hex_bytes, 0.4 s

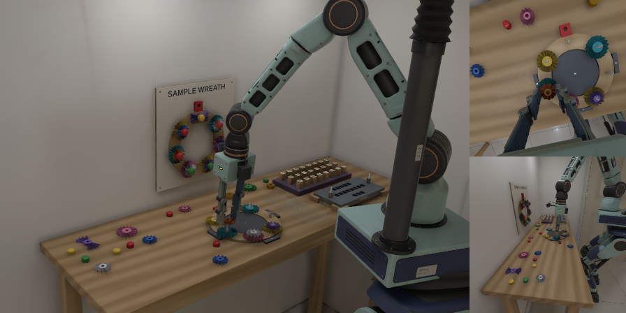R 14 643 1270, -6 100 7, 76 0 65, 37. Base. Camera 1490, 2 35 94, 100 -5 0

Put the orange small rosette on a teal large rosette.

7F67F588D800800800C42800800800
